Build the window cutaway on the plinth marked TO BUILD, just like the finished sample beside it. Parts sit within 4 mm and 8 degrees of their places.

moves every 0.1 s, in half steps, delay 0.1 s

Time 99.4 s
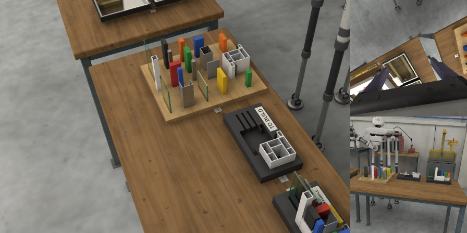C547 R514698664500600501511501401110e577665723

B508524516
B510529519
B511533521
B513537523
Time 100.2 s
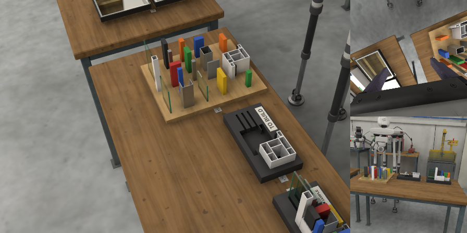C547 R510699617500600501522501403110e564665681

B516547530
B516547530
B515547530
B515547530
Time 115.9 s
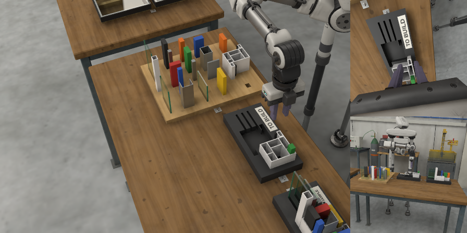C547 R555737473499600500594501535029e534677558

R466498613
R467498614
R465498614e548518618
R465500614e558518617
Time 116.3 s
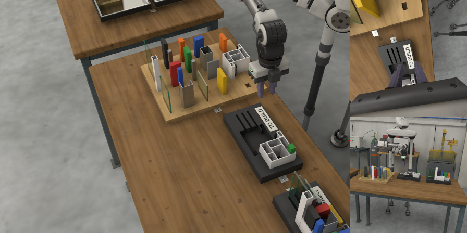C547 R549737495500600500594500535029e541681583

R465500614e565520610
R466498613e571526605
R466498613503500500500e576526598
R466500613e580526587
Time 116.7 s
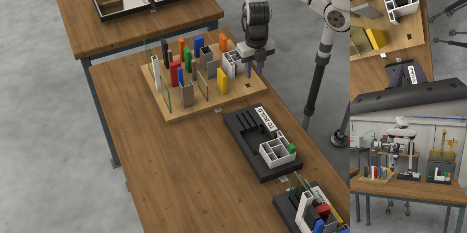C547 R542737518500600501594500535029e556686605

R467500614e584528580
R466500615e586526571
R465498614e584526562
R466498613e581520549
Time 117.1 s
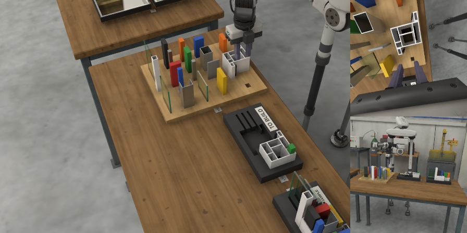C547 R535737541500600501594499535029e573692620

R466498613e582500542
R465500614e583478534
R466502613503500500500e572484527
R469512610e555510520
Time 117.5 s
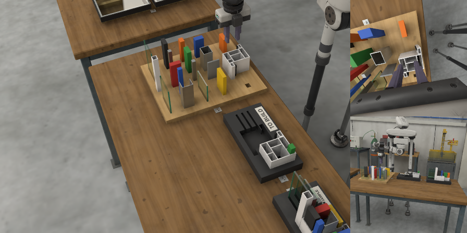C547 R529737561501600501594499535029e589690627

R471528595e543530518
R478544575e533530513
R487544543
R495534518
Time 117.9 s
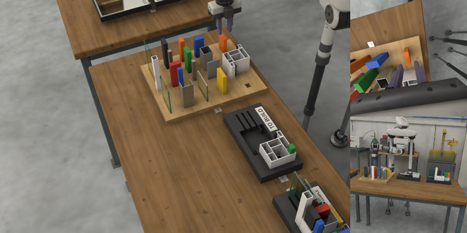C547 R525744576501600501594499535029e596696630

R497520503
hold
hold
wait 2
R499506499
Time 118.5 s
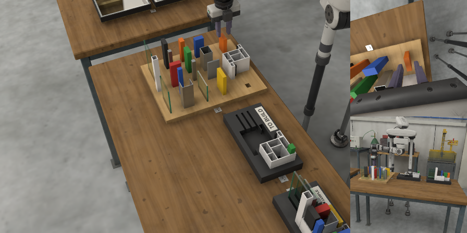C547 R524746577501600502594499535029e596697630

R497514497
R497526497
R499534499
R500530500
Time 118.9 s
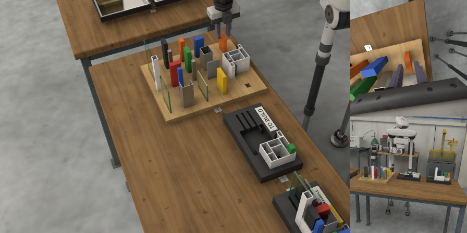C547 R524750577501600502594499535029e596700630

R500522500
R500510500
hold
hold
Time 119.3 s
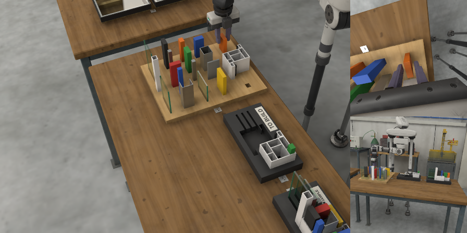C547 R524753576501600502594499535029e596702630

R500500500500500500471
hold
hold
hold
hold
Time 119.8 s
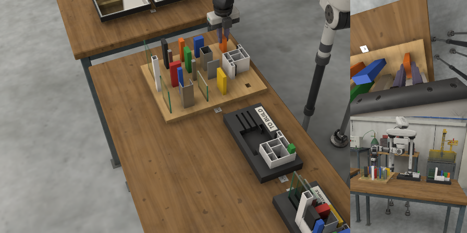C547 R524753576501600502594499535014e596702630

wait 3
R500488500
R500474500e499482499
R500448500e503466500
R502430496
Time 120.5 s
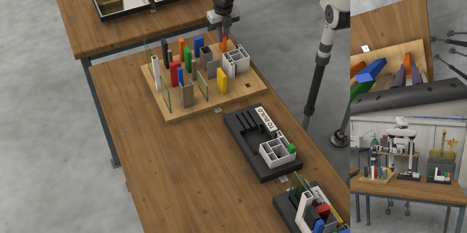C547 R524748576501600502594499535014e596698630

R507418475
R516422449
R523440421e468456485
R529464403e456464480
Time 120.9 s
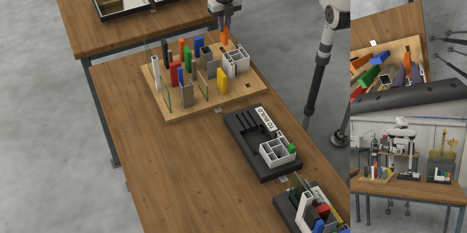C547 R526734570500600502594499535014e592690628

R532480394e448472477
R531486393497500500500e441474469
R531488393e440468465
R532490391e435464456
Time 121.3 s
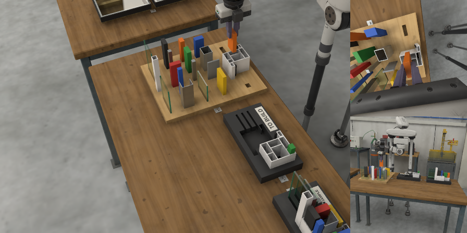C547 R533730546500600502594499535014e580684622

R532490391
R532490391
R532488391e428462433
R532488391e429460426
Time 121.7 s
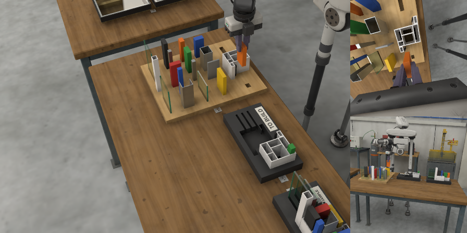C547 R539728527500600502594499535014e566676610

R531488393e433460418
R531488393e425484412
R534488393e422500403
R534490393e428502398
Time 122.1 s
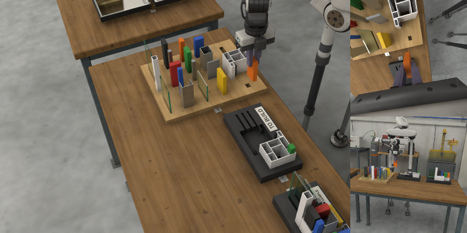C547 R545726505500600502594500535014e551672593

R532490394e432512389
R531488393e442506386
R532490391e456492384
R532490394500500500500e471482382
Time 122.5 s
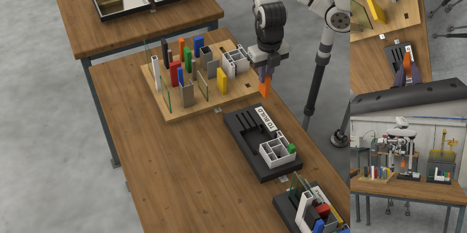C547 R552723484499600502594500535014e539672570

R532490394e469508380
R532496394e475516381
R529516400e484514388
R527534410500500500500e493508405
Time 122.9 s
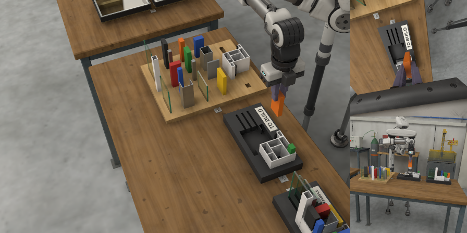C547 R558722462499600502594500535014e534673546

R520550435e494518430
R512558460e494522457
R505552482
R503538495
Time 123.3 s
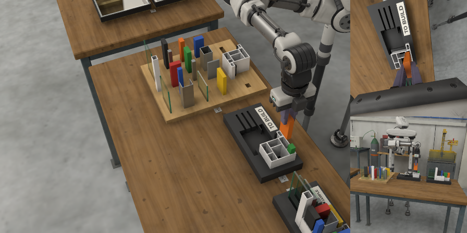C547 R562732450499600502594500535014e533677535

R500518500
hold
R499500501
hold
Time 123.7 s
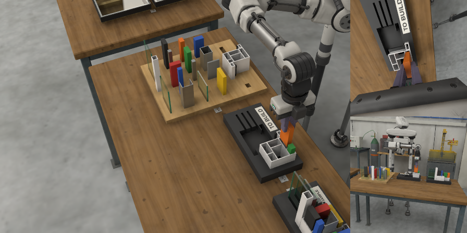C547 R562736450499600502594500535014e533678535

hold
R500504500
R499508501
R500512500
R500510500
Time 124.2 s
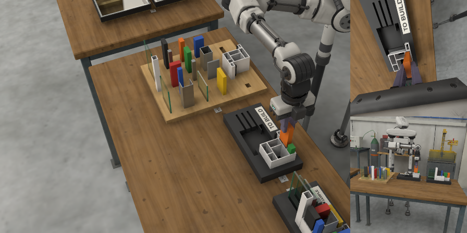C547 R562737450499600502594500535014e532679535

R500510500
R500510500
R500508500
R500506500
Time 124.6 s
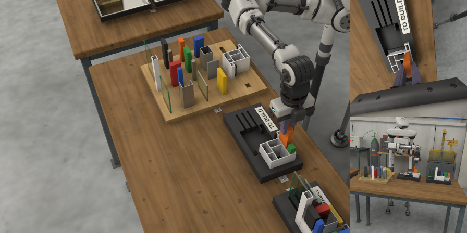C547 R562739450499600502594501535014e532680535

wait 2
R500516500
R500528500
R500546500e497516497
R500558500e496520496
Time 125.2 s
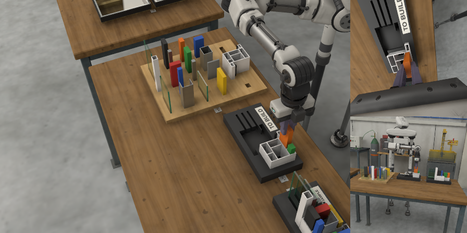C547 R562742450499600502594501535014e532681535

R500568500e495524497
R500568500e493530495
R500560500
R500544500
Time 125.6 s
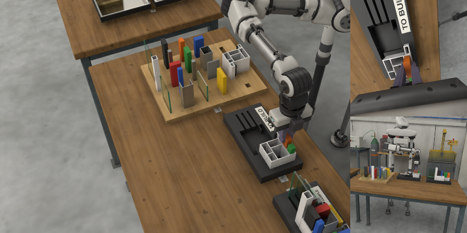C547 R562752450499600502594501535014e531685534

R500518500
R500502500
R500500500
hold
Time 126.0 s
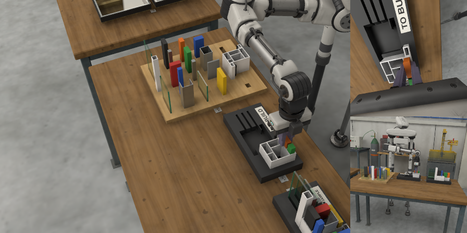C547 R562752450499600502594501535014e531686534

hold
R500500500500500500510
hold
hold
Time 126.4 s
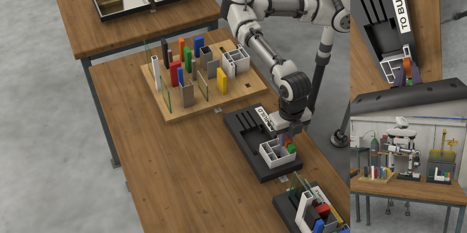C547 R562752450499600502594501535014e531686534

hold
hold
hold
R500488500
R500472503500500500525
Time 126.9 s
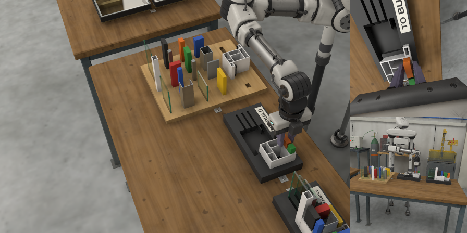C547 R562751450499600502594501535024e531685534

R494448511
R486434526e506464534
R470438556e506468567
R457456584e507480595
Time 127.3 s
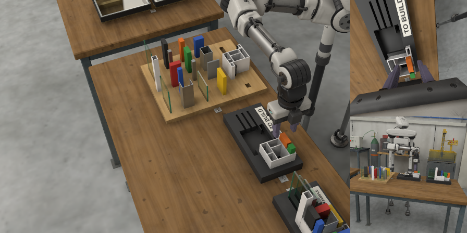C547 R559740455499600501594501535049e532680541

R447476600e508498615
R444488603e515504617
R445494604e521512617
R445494604e528512614
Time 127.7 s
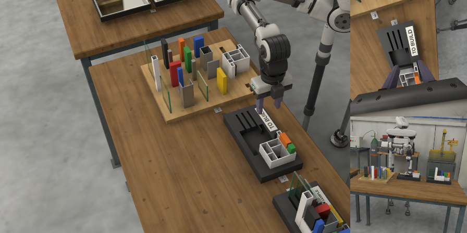C547 R547736479499600501594500535049e535680565

R445494604e536512610
R444494606e542514605
R444494606e546518601
R444494606e551518594
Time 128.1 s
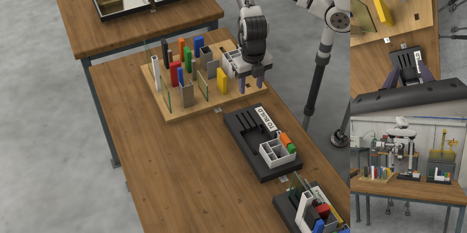C547 R537735497500600501594500535049e543683587

R445494604e553520587
R445494604e555516577
R445494604e554514567
R444494606e554514561
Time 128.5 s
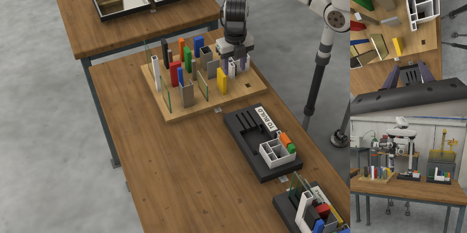C547 R525734521500600501594499535049e554687603

R444494606e553518557
R445496604e549512547
R445500604e546512540
R447508600e542514535
